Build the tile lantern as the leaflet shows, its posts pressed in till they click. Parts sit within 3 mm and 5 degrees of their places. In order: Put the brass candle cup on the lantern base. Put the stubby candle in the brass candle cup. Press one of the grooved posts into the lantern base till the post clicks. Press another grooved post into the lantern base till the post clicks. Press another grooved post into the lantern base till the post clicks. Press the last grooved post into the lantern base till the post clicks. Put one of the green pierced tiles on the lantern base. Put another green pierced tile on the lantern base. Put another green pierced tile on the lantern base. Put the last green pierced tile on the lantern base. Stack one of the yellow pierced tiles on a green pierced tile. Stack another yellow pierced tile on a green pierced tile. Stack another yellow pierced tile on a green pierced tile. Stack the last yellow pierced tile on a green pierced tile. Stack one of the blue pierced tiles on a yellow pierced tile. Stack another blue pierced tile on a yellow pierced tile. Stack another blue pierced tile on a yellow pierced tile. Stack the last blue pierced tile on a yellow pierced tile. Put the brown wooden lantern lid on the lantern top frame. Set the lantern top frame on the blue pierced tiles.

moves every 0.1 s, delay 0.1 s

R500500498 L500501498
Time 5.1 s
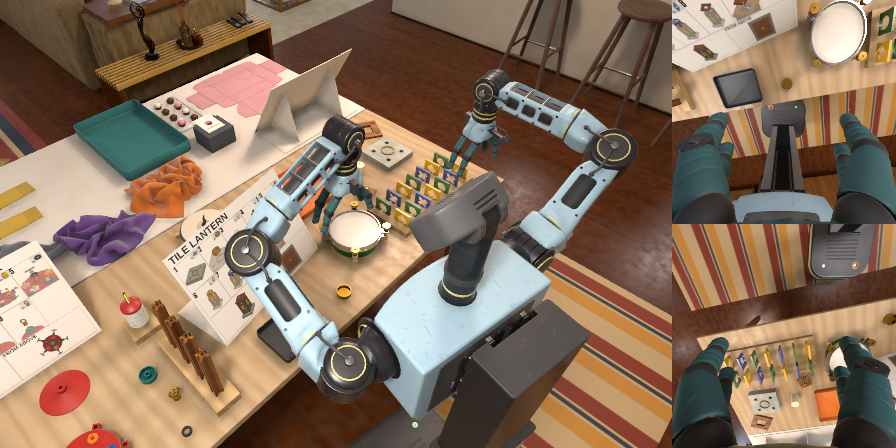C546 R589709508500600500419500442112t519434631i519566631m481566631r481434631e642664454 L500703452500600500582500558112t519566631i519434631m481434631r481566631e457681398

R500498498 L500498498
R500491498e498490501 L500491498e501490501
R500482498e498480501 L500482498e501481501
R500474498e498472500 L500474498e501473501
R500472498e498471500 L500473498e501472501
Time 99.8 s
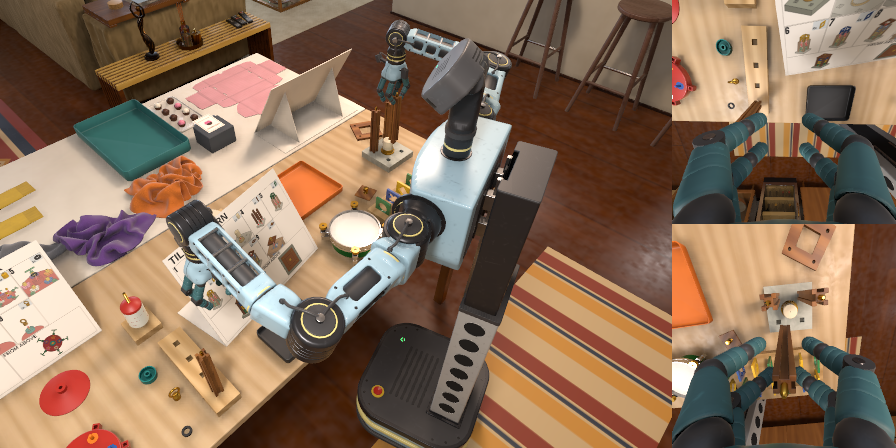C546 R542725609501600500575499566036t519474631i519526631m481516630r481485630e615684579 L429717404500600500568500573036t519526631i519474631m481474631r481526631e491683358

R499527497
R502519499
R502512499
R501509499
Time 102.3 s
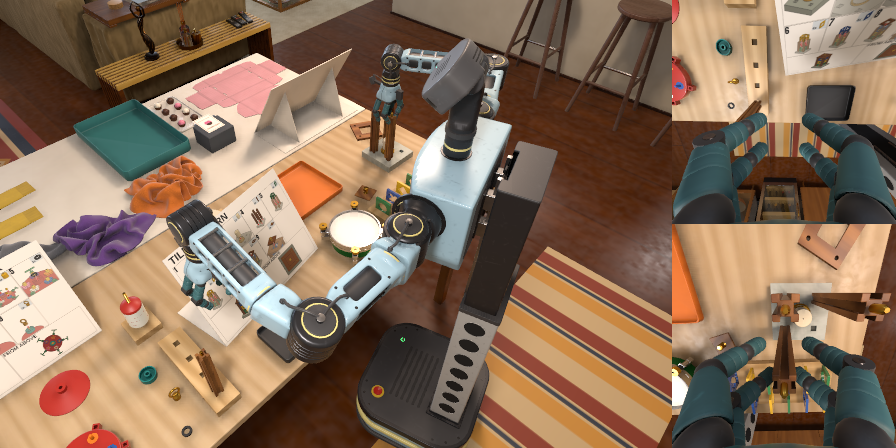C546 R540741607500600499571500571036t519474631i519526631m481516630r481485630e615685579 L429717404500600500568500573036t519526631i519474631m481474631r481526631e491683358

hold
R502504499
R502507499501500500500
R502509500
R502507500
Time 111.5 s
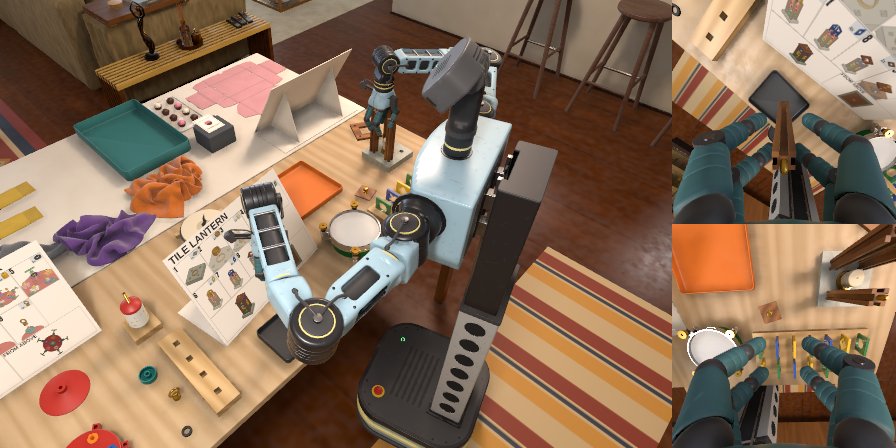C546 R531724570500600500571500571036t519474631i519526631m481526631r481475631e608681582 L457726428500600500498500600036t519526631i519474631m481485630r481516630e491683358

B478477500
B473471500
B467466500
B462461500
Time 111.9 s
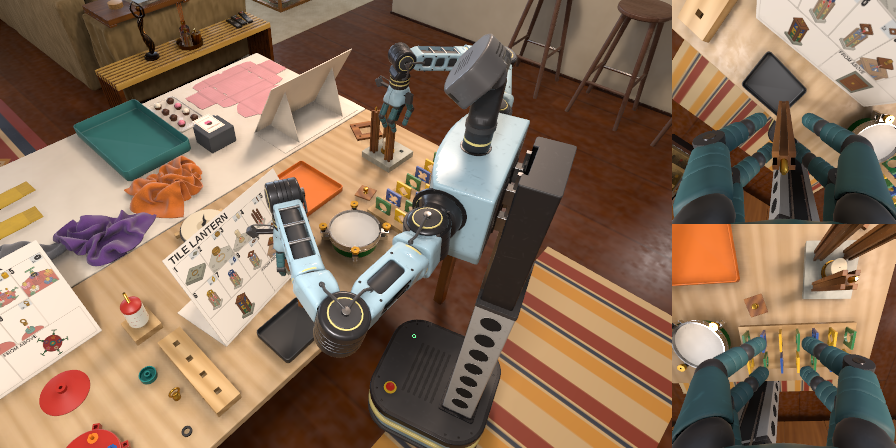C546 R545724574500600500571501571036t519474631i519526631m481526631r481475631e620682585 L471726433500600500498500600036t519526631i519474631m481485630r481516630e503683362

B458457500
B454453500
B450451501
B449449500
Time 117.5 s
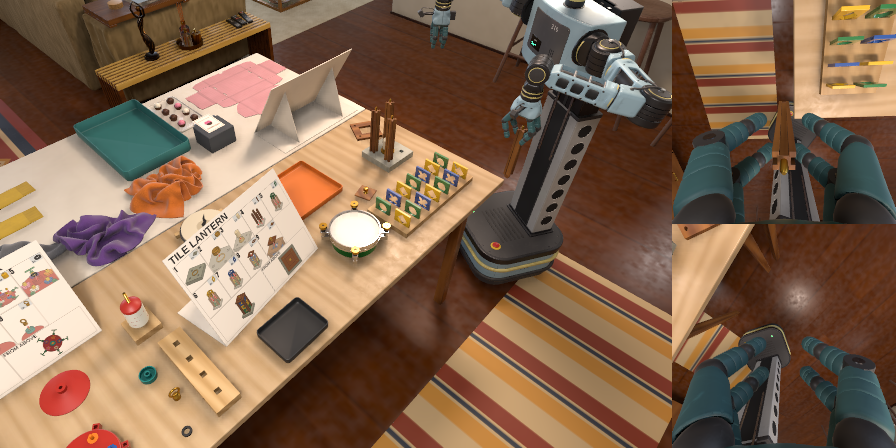C546 R595723713500600500504500600036t519474631i519526631m481526631r481475631e641681773 L636726559500600500431500572036t519526631i519474631m481485630r481516630e709684531

B534476500
B541470501
B547466501
B552464501
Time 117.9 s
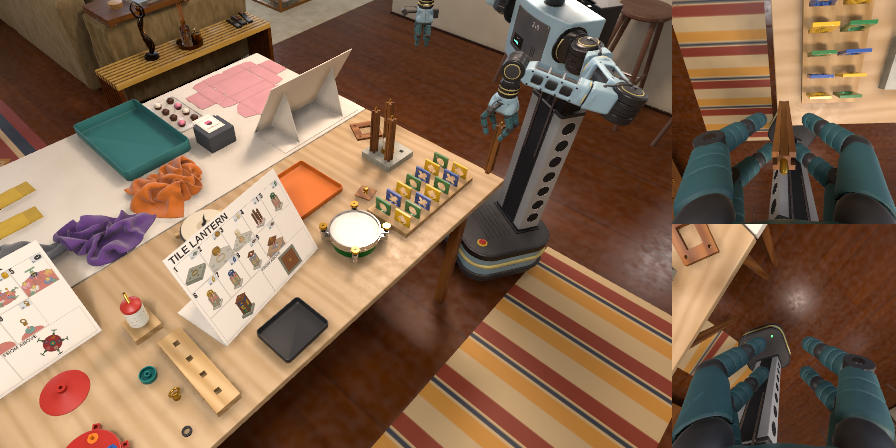C546 R577724719500600500504500600036t519474631i519526631m481526631r481475631e626681779 L619726566500600500431500572036t519526631i519474631m481485630r481516630e693684536

B555461500
B557460500
B556460500
B554462501
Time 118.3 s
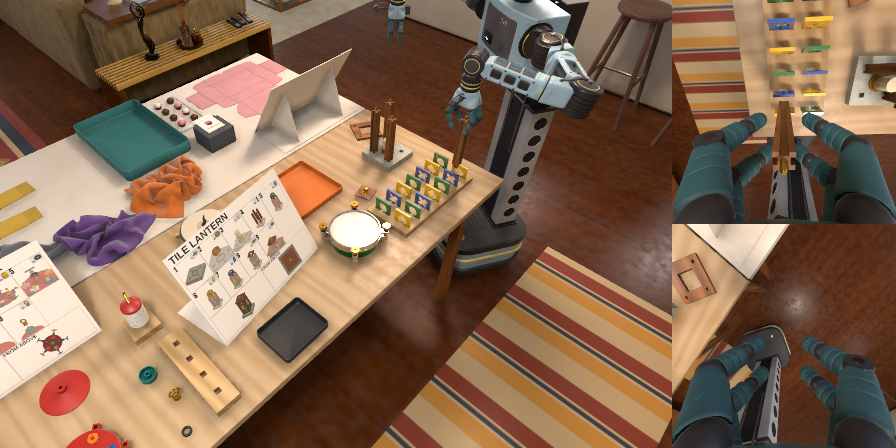C546 R550724729500600500503500600036t519474631i519526631m481526631r481475631e600681788 L592726575500600500431500572036t519526631i519474631m481485630r481516630e666684545

B549465501
B544469501
B536474500
B528480500
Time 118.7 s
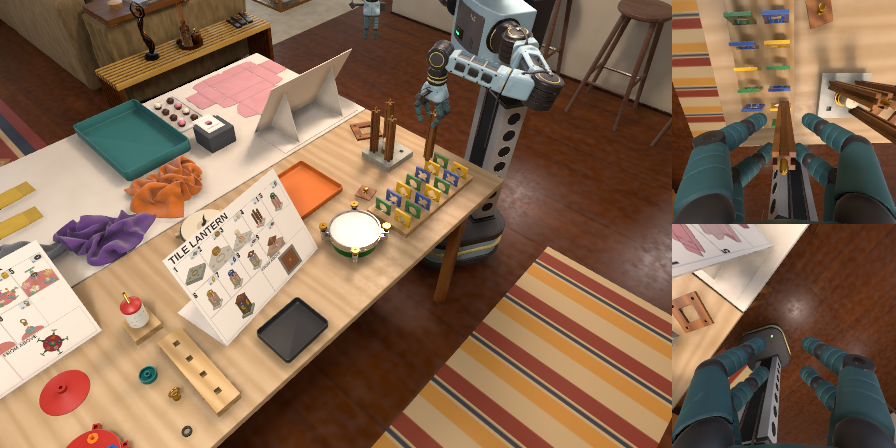C546 R527724737500600499503501600036t519474631i519526631m481526631r481475631e576681796 L570726584500600500431500572036t519526631i519474631m481485630r481516630e642684554

B519486500
B510493500
hold
hold
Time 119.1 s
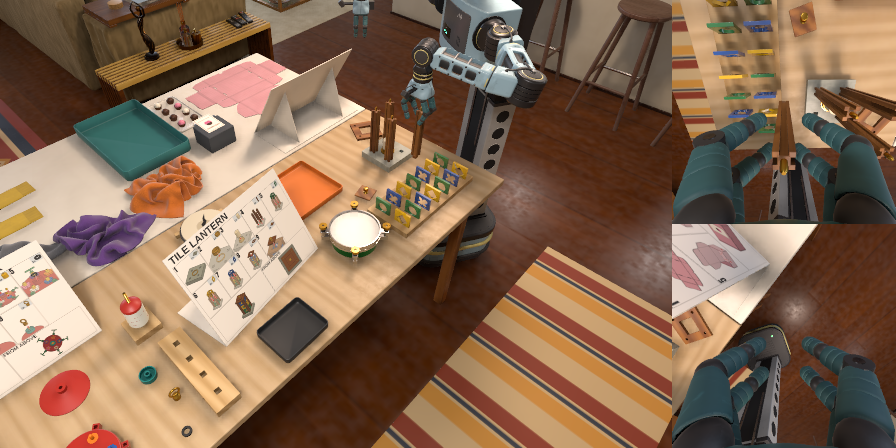C546 R519724740500600499503501600036t519474631i519526631m481526631r481475631e566681800 L561726587500600500431500572036t519526631i519474631m481485630r481516630e632684558

hold
hold
hold
hold
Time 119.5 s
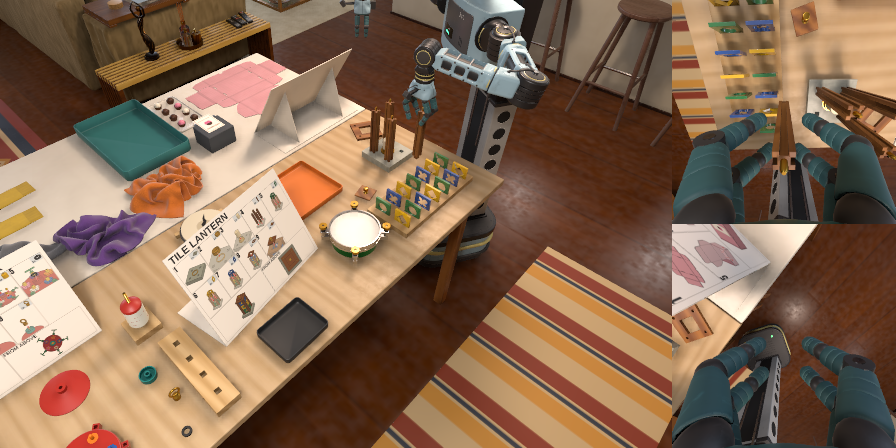C546 R520724740500600500503500600036t519474631i519526631m481526631r481475631e566681800 L562726586500600500431500572036t519526631i519474631m481485630r481516630e632684558

hold
hold
L499499508
L495499519
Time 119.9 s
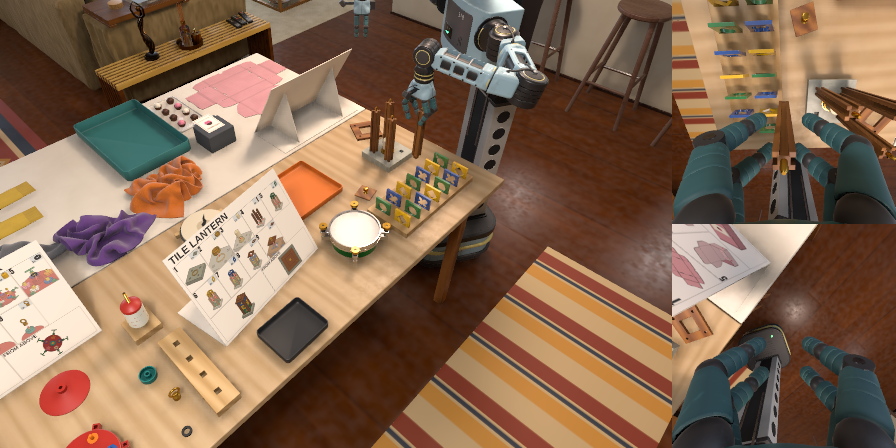C546 R520724740500600500503500600036t519474631i519526631m481526631r481475631e566681800 L562726586500600500431500572036t519526631i519474631m481485630r481516630e632684558

L490501536
L486503549
L485506556500499500500
L485508555
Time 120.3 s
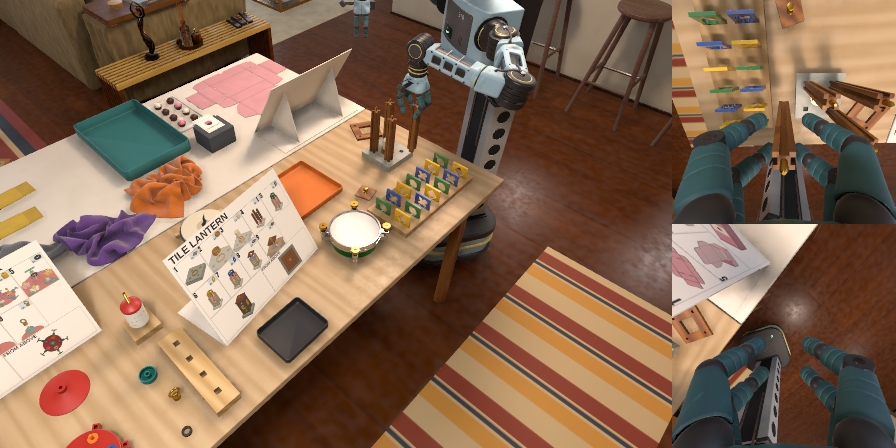C546 R520724740500600500503500600036t519474631i519526631m481526631r481475631e565681800 L558727599500600500431501572036t519526631i519474631m481485630r481516630e624685558

L489514543
L493519530
L497520515
L500516506501500501500
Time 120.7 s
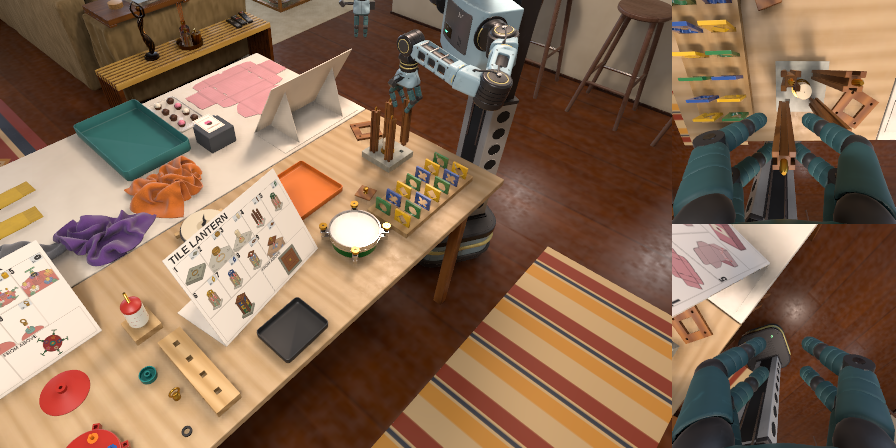C546 R519724740500600500503500600036t519474631i519526631m481526631r481475631e565681800 L554732613501600499430501571036t519526631i519474631m481485630r481516630e609687561

L501511501
L501508500
L501506500
L501504500
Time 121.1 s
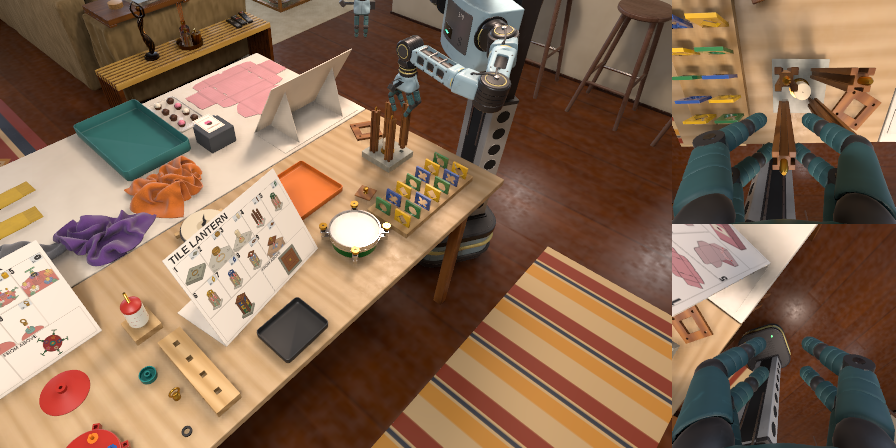C546 R520724740500600500503500600036t519474631i519526631m481526631r481475631e566681800 L553736614500600500430500571036t519526631i519474631m481485630r481516630e609689561

L501502500
hold
hold
hold
L501500500
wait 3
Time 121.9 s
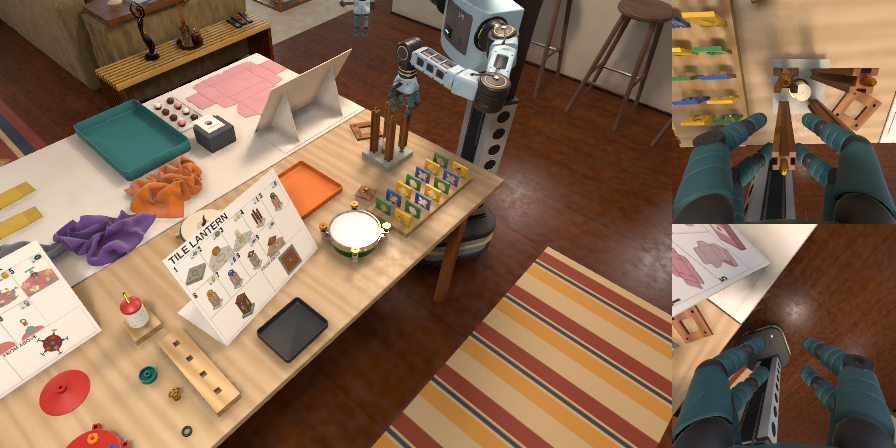C546 R520724740500600500503500600036t519474631i519526631m481526631r481475631e566681800 L553737614500600500430500571036t519526631i519474631m481485630r481516630e609690561

hold
L501499499
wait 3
L500502500
L500506500
L500507500
L500507500
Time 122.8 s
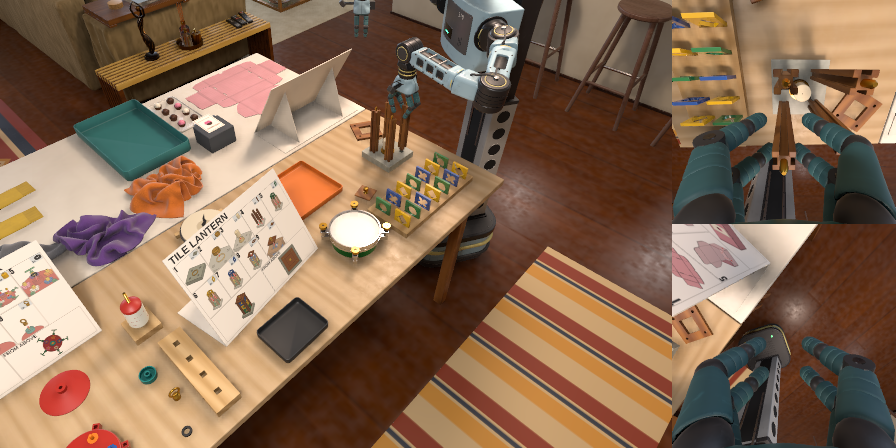C546 R520724740500600500503500600036t519474631i519526631m481526631r481475631e566681800 L553738614500600500430500571036t519526631i519474631m481485630r481516630e609690561

L501505500
L501505500
hold
hold
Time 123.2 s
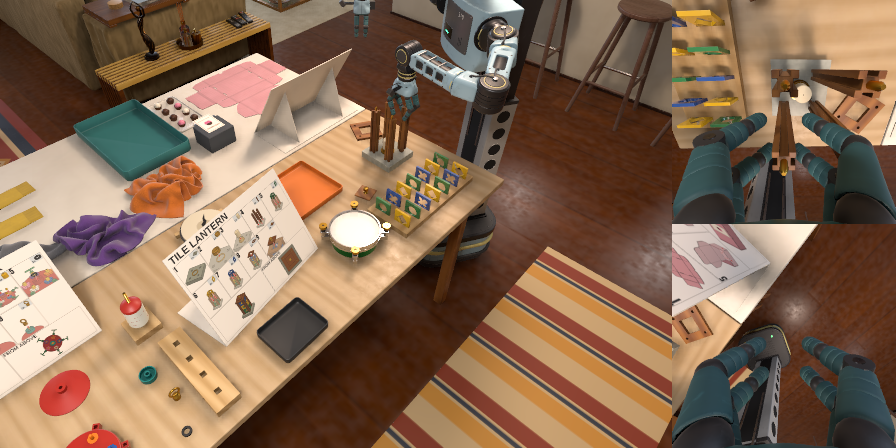C546 R520724740500600500503500600036t519474631i519526631m481526631r481475631e566681800 L553740614500600500430500571036t519526631i519474631m481485630r481515629e609691562

hold
hold
L501498500
L501495500
L501492500e500494499
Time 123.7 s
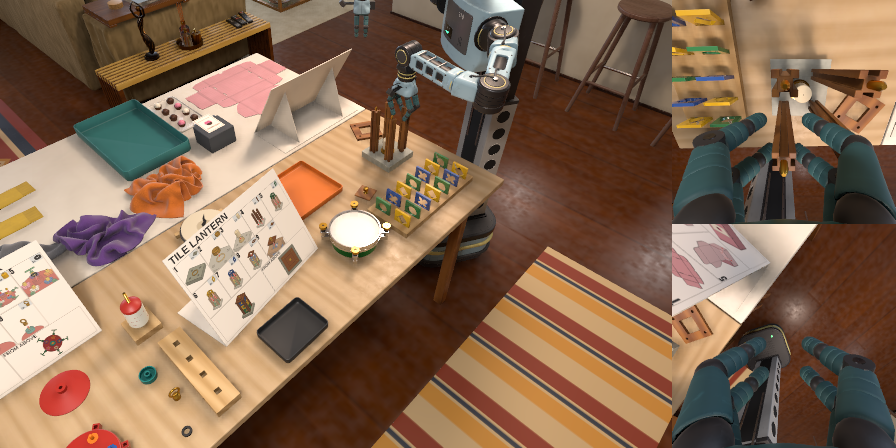C546 R520724740500600500503500600036t519474631i519526631m481526631r481475631e565681800 L553740614500600500430500571036t519526631i519474631m481485629r481515629e609691562

L501491500
hold
hold
hold
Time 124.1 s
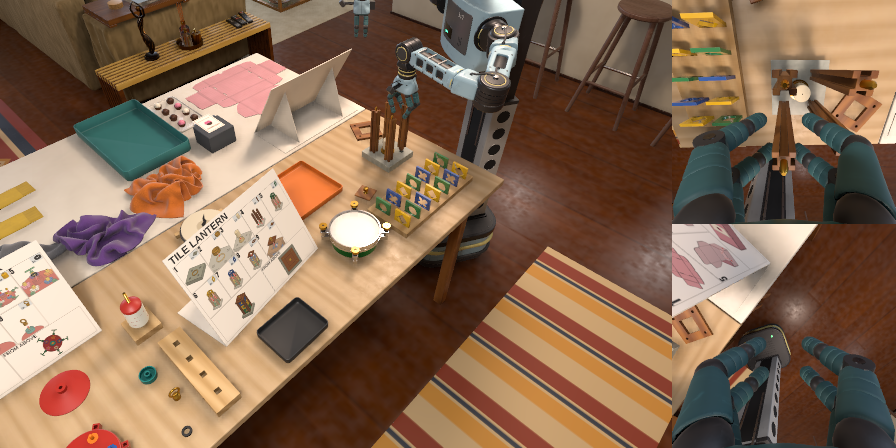C546 R520724740500600500503500600036t519474631i519526631m481526631r481475631e566681800 L553738614500600500430500571036t519526631i519474631m481485630r481515629e609689561

hold
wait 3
L502503500
L502507500
L501509501
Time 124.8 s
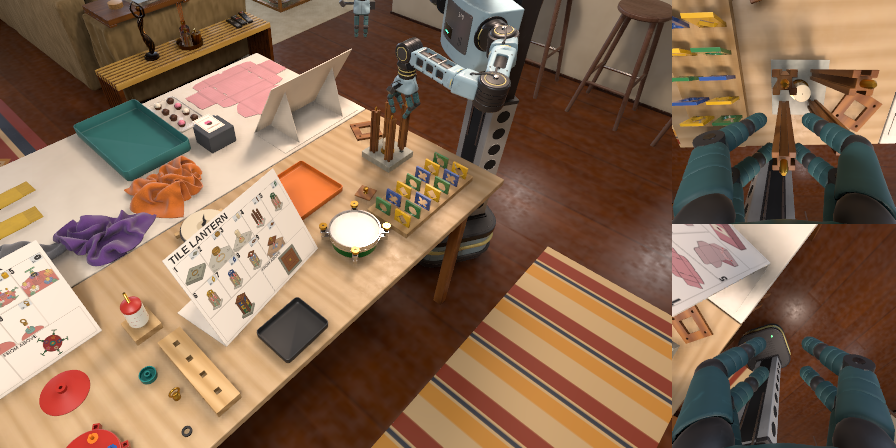C546 R520724740500600500503500600036t519474631i519526631m481526631r481475631e566681800 L553738614500600500430500571036t519526631i519474631m481485630r481515629e609689561

L501508500
hold
L501502500
hold
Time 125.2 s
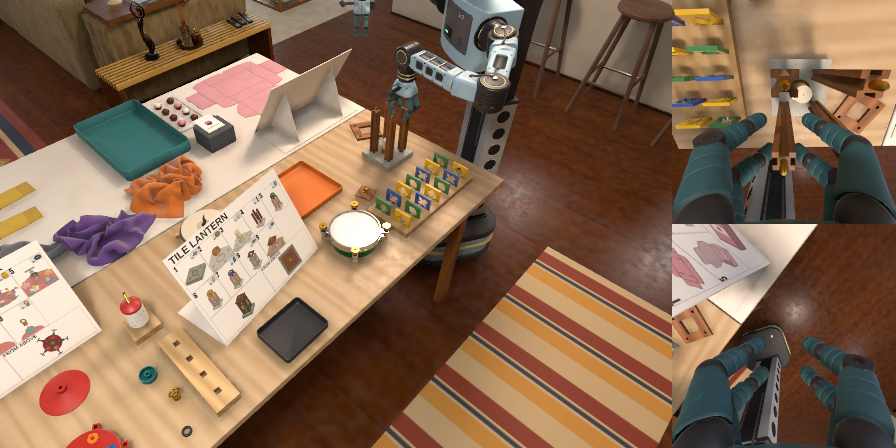C546 R520724740500600500503500600036t519474631i519526631m481526631r481475631e566681800 L553741614500600500430500571036t519526631i519474631m481485630r481515629e609690561

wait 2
L501503500500501500500
L501506501
L501507501
L501506500
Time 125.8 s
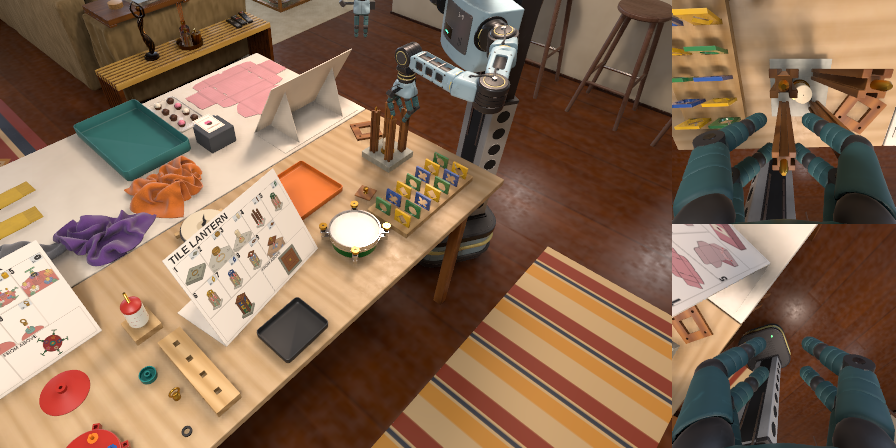C546 R520724740500600500503500600036t519474631i519526631m481526631r481475631e566681800 L553742614500600500430500572036t519526631i519474631m481485630r481515629e609690562

L501505500
L501505500
L501507500
L501508499
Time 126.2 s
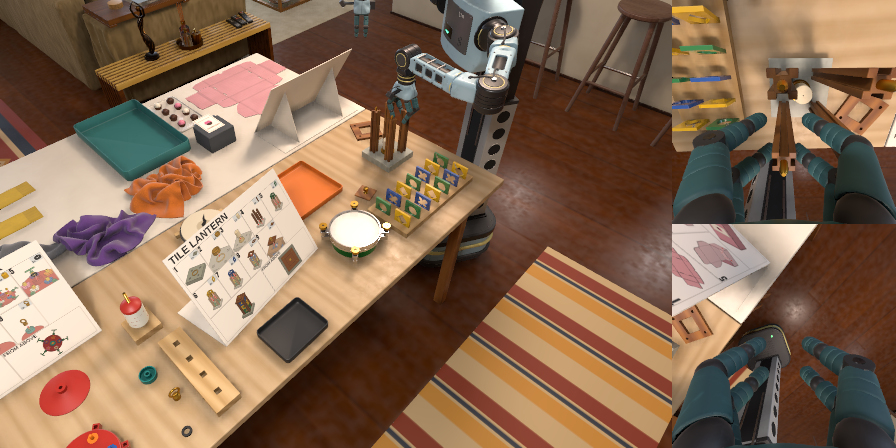C546 R520724740500600500503500600036t519474631i519526631m481526631r481475631e566681800 L553743614500600500431500572036t519526631i519474631m481485629r481515629e609691562

L501509499
L501510499
L501511499
L501511499
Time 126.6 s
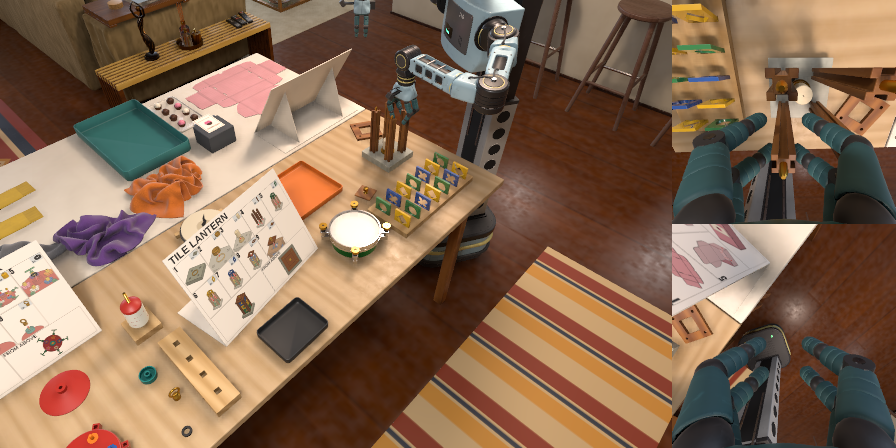C546 R520724740500600499503501600036t519474631i519526631m481526631r481475631e565681800 L553744614500600500431500572036t519526631i519474631m481485629r481514628e609691562

hold
hold
hold
L502507499m500508498r500493498
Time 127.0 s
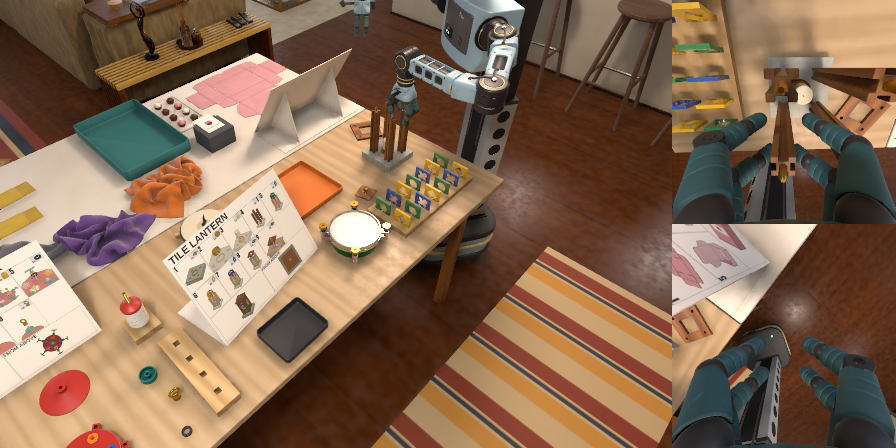C546 R520724740500600499503501600036t519474631i519526631m481526631r481475631e565681800 L553745614500600501431500572036t519526631i519474631m481486628r481513628e609692562

L502505499m500500501r500501500
L502503499t500502500i500498500m500498500r500502500
L501500499t500501500i500499500
L502489500t500501500
L502476499t500499500i500501500
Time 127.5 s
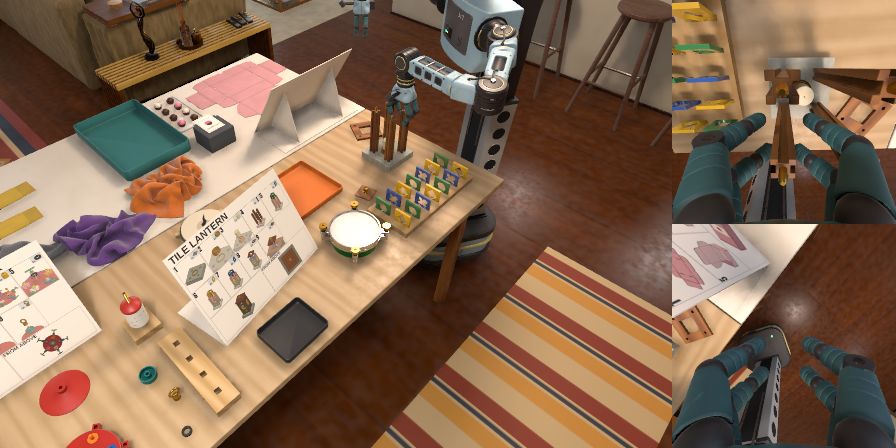C546 R519724740500600500503500600036t519474631i519526631m481526631r481475631e565681800 L553746614500600500431500572038t519527631i519473631m481482629r481517628e609692562

L501459495500497500500
L498450486500493500500m500502499r500498499
L493460464500482500500r500497499
L488478442500471500500m500494501r500506501
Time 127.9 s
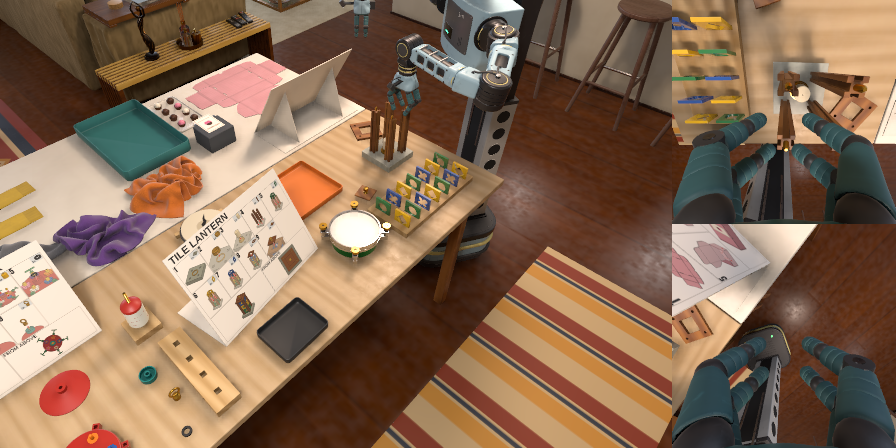C546 R520724740500600499503501600036t519474631i519526631m481526631r481475631e566681800 L552732611500600500427500568036t519526631i519474631m481483628r481516628e609688561

L485494426500464499500m500492502r500508502
L484501420500461499500m500492503r500509503
L485511421499460500500m500495502
L485521424499458500500m500497501
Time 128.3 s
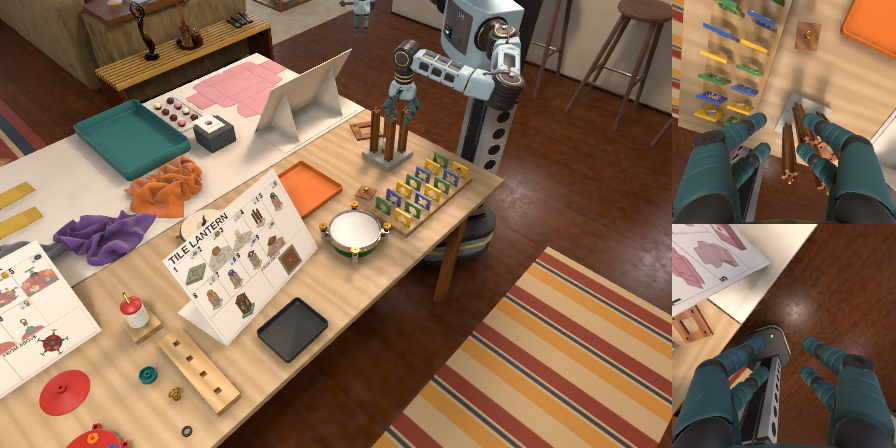C546 R520724740500600500503500600036t519474631i519526631m481526631r481475631e566681800 L547729587501600501406500533036t519526631i519474631m481476630r481523630e617686559

L487534429498458500500r500502501
L488544433499458500500e499505500
L488550436498458501500e494508502
L489551438498459501500
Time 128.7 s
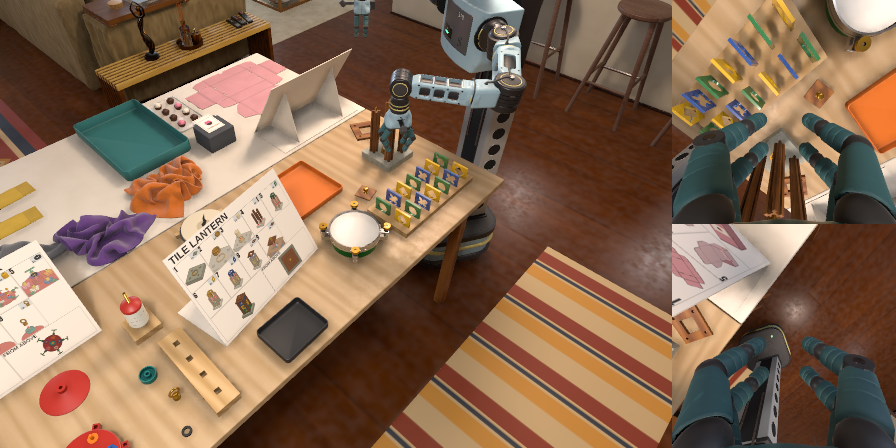C546 R520724740500600500503500600036t519474631i519526631m481526631r481475631e566681800 L543741562501600502401502484036t519526631i519474631m481475631r481525631e619688559

L490549442498461501500
L491547446498464501500
L492540455498469501500
L494533464498475501500
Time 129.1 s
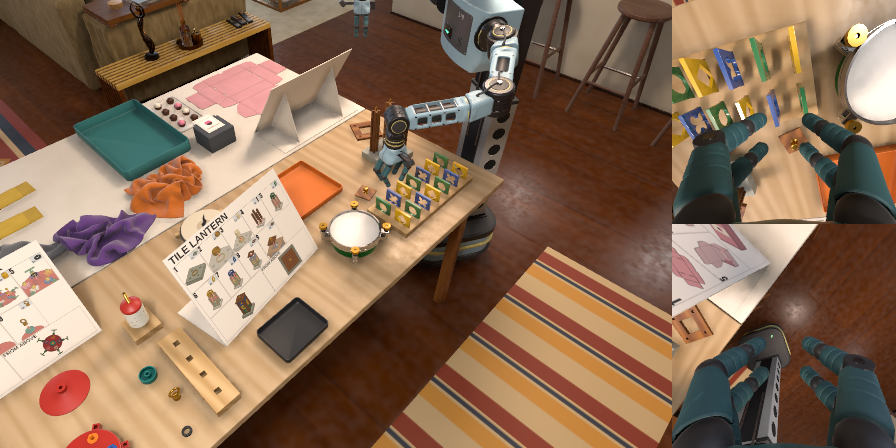C546 R520724740500600500503500600036t519474631i519526631m481526631r481475631e566681800 L539758542501600502419502442036t519526631i519474631m481474631r481526631e613692560

L496525478498484501500
L498518489
L500513497
L501509499
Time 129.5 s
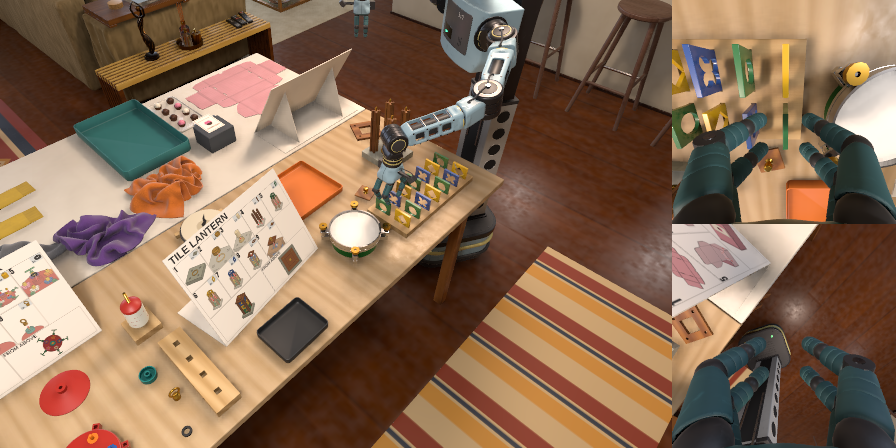C546 R520724740500600500503500600036t519474631i519526631m481526631r481475631e566681800 L537766535500600501431501428036t519526631i519474631m481474631r481526631e607696563

L501506500
L501504500
hold
L501501501
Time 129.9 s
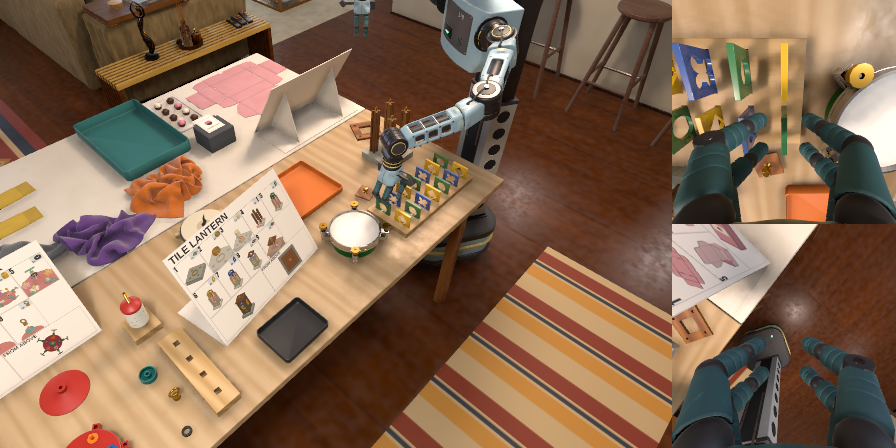C546 R520724740500600500503500600036t519474631i519526631m481526631r481475631e566681800 L537769534500600500431500428036t519526631i519474631m481474631r481526631e607697563

hold
L501500501
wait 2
L500508501t500497499i500504499m500504499r500495499
L500516502t500491497i500514496m500513496r500486496
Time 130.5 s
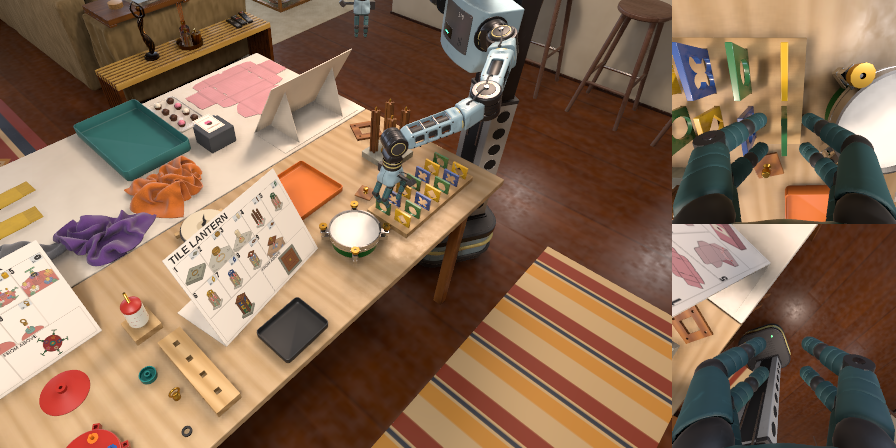C546 R520724740500600500503500600036t519474631i519526631m481526631r481475631e566681800 L537769534500600500431500428036t519526631i519474631m481474631r481526631e607697563

L500521502t500495499i500506499m500506499r500493499
L501519501t500490498i500515496m500515496r500485496
L501513501t500504502i500494502m500494502r500507502
Lr500508502
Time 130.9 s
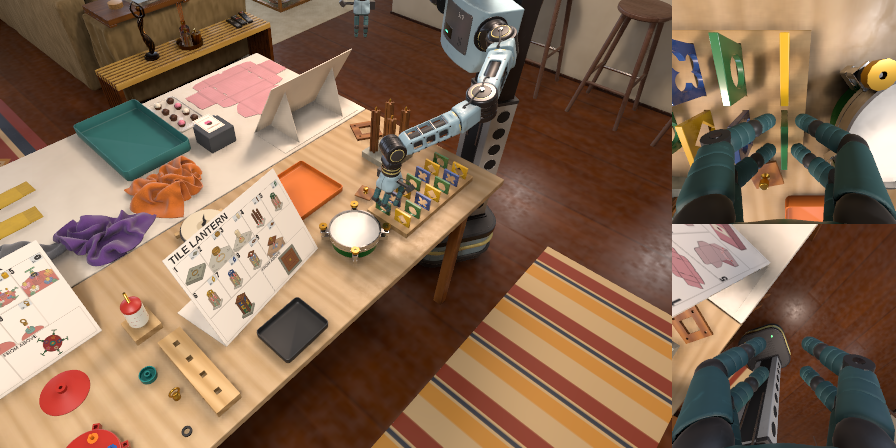C546 R520724740500600500503500600036t519474631i519526631m481526631r481475631e566681800 L537776535500600500431500428015t519517629i519486628m481486628r481514629e605700565

Lt500506502
hold
hold
Lm500509501r500491500
Lm500517495r500482494
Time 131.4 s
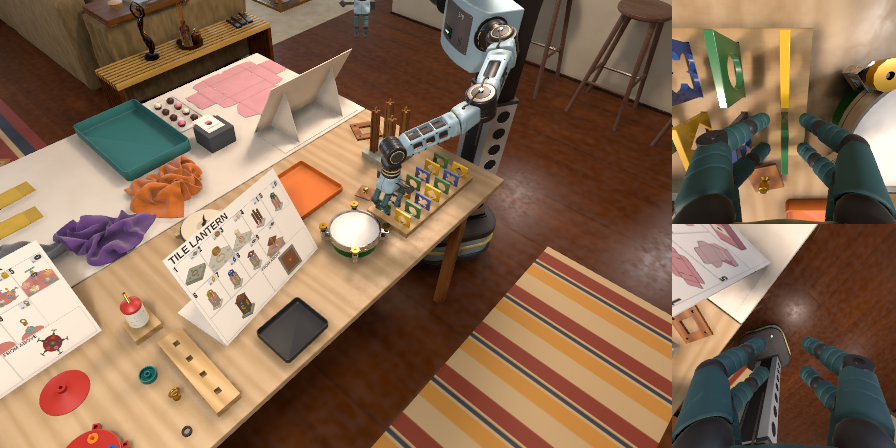C546 R520724740500600500503500600036t519474631i519526631m481526631r481475631e566681800 L537777535500600500431500428030t519523631i519477631m481477631r481523631e605700565

Lm500518494r500482494
Lm500517493r500483493
Lm500517491r500484491
Lr500484491
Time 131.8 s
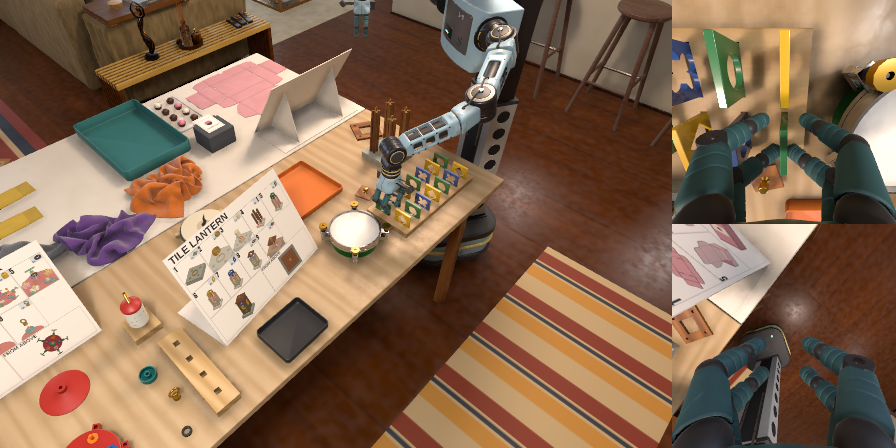C546 R520724740500600500503500600036t519474631i519526631m481526631r481475631e566681800 L537777535500600500431500428030t519523631i519477631m481490628r481510628e605700565

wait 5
L501499501
hold
hold
L501494501
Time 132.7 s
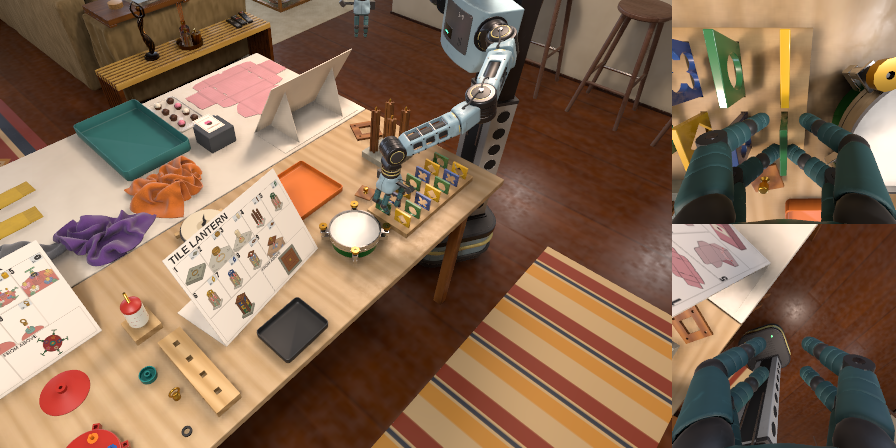C546 R520724740500600500503500600036t519474631i519526631m481526631r481475631e566681800 L537777535500600500431500428030t519523631i519477631m481490628r481509627e605700565

L501489501
L501485501
L501483501
L501474501
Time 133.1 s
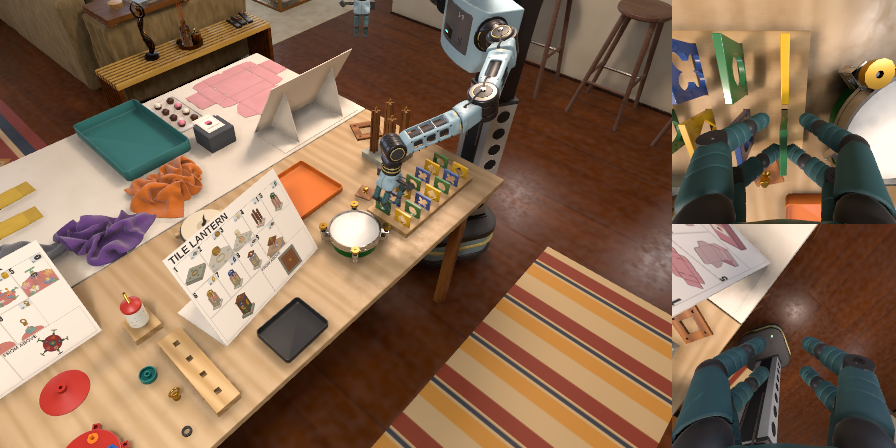C546 R520724740500600500503500600036t519474631i519526631m481526631r481475631e566681800 L537774535500600500431500428030t519523631i519477631m481490628r481509627e606699564

L501463502
L501450514
L502442528
L503441545
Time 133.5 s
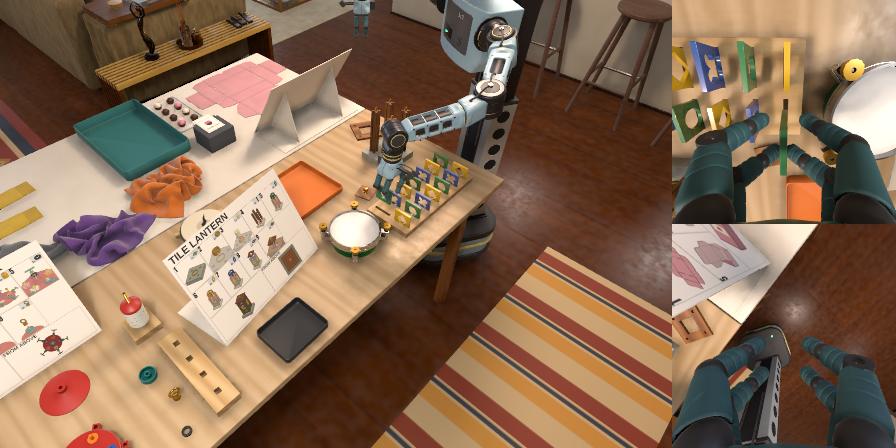C546 R520724740500600500503500600036t519474631i519526631m481526631r481475631e566681800 L537761537500600500431499428030t519523631i519477631m481490628r481509627e609695562

L504445557
L504449564501501499500
L504450566
L504451566501501499500e496486500
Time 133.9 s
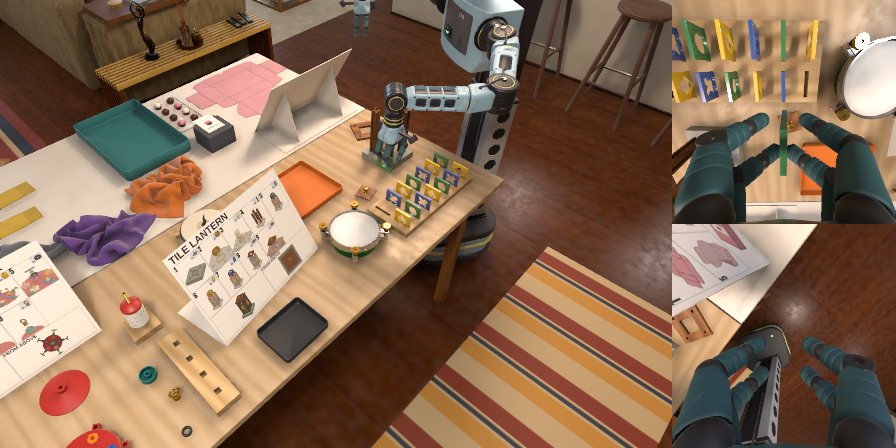C546 R520724740500600500503500600036t519474631i519526631m481526631r481475631e566681800 L538742556499600499430499428030t519523631i519477631m481490628r481509627e615690560

L504451566
L505453567501501499500
L505457569
L504468570
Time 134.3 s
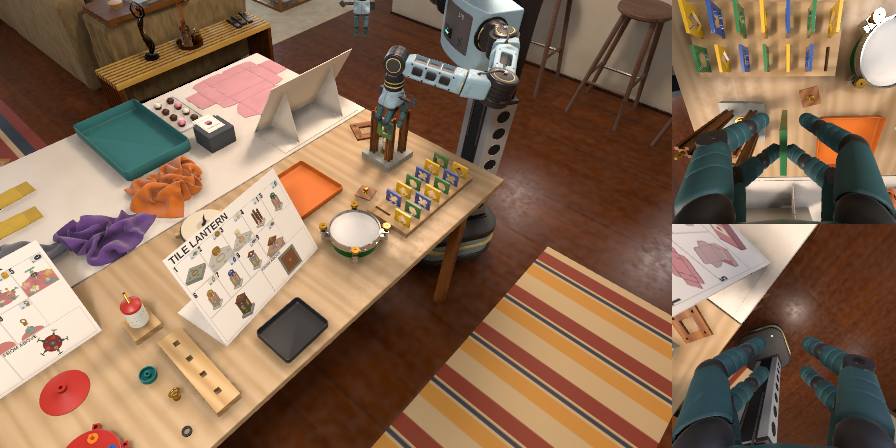C546 R520724740500600500503500600036t519474631i519526631m481526631r481475631e566681800 L538725579499600499430499429030t519523631i519477631m481490628r481509627e613685560

L504479568501501499500
L504489559
L504494548
L503501533
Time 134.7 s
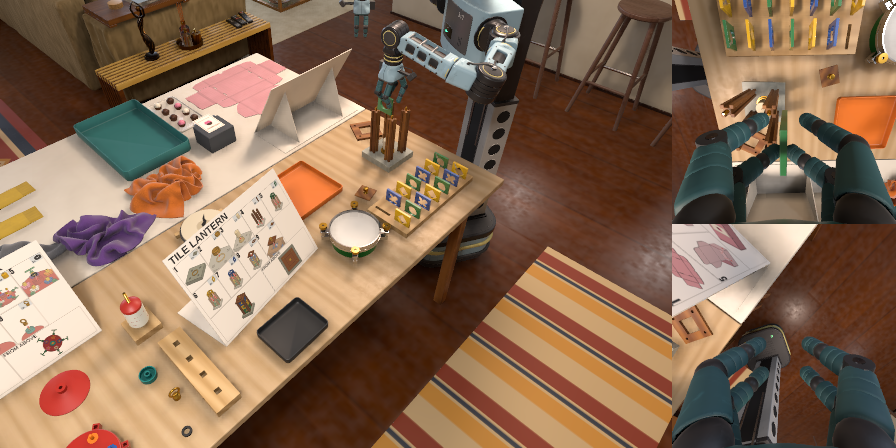C546 R520724740500600500503500600036t519474631i519526631m481526631r481475631e565681800 L539718601500600499429499429030t519523631i519477631m481490628r481509627e604683563

L502505519
L502508508
L501508502
L502507500
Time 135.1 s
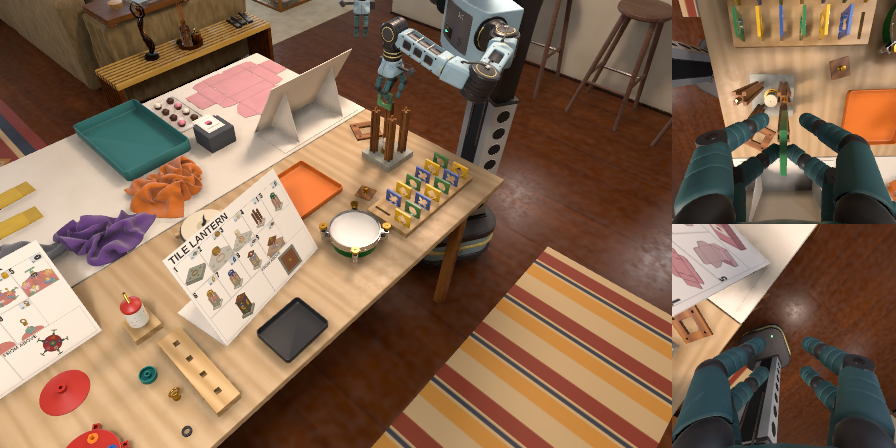C546 R520724740500600500503500600036t519474631i519526631m481526631r481475631e566681800 L539720608500600499429500429030t519523631i519477631m481490628r481509627e600683565

hold
L501502500
hold
L501500500
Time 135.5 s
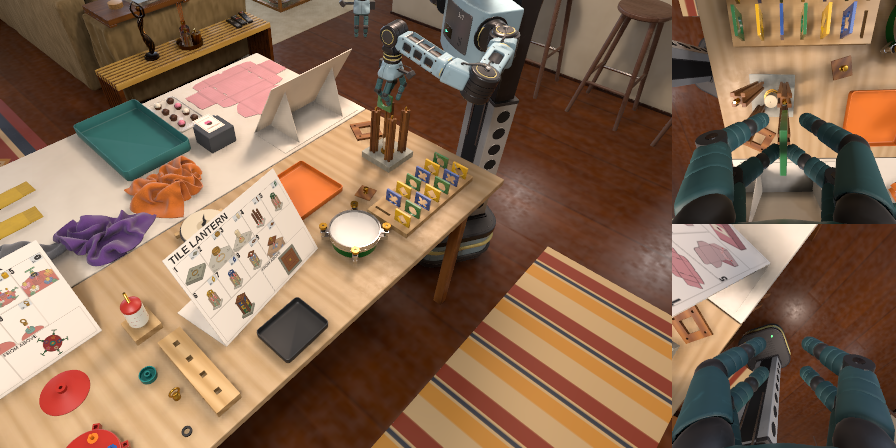C546 R520724740500600500503500600036t519474631i519526631m481526631r481475631e566681800 L539721608500600500429500429030t519523631i519477631m481490628r481509627e600684565

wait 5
L501500499
hold
hold
hold
L502504501
L503509501500501500500
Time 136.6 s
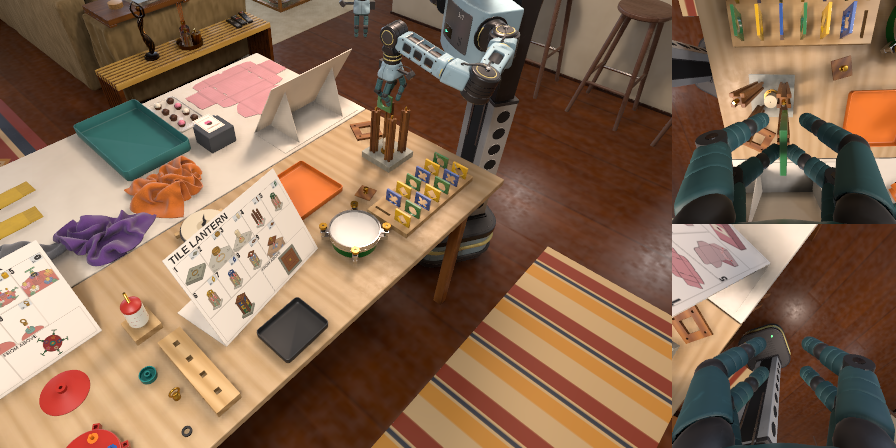C546 R520724740500600500503500600036t519474631i519526631m481526631r481475631e566681800 L539722607500600500429500429030t519523631i519477631m481490628r481509627e600684565

L503513501
L502514500
L502512500
L502509500
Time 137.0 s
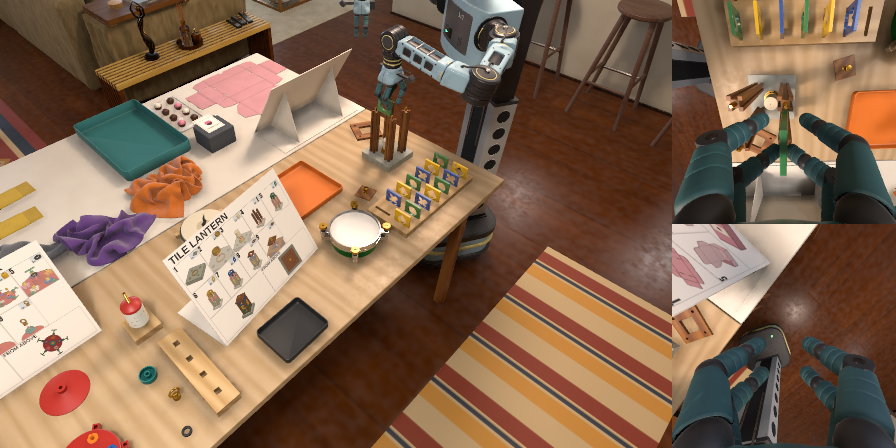C546 R520724740500600500503500600036t519474631i519526631m481526631r481475631e566681800 L540726608500600500429500430030t519523631i519477631m481490628r481509627e601686565

L501505500501500501500
hold
hold
L502500500500500500500
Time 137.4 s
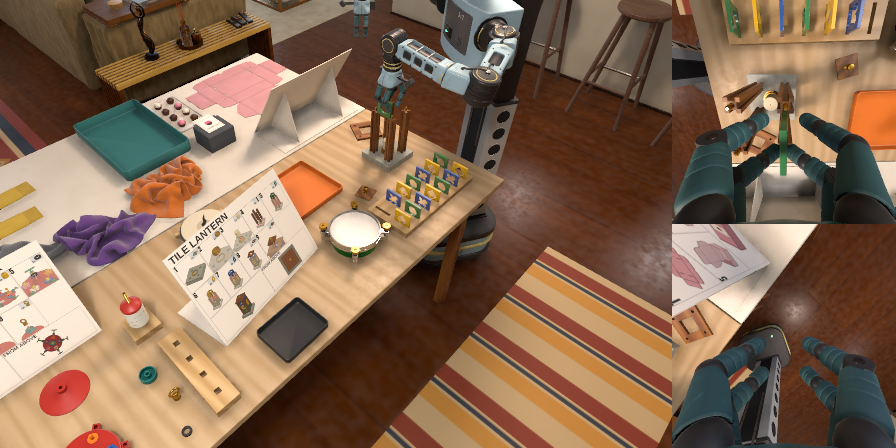C546 R520724740500600500503500600036t519474631i519526631m481526631r481475631e566681800 L540728608500600500429500430030t519523631i519477631m481490628r481509627e602687564

hold
L501501500
L501507499
L501515499
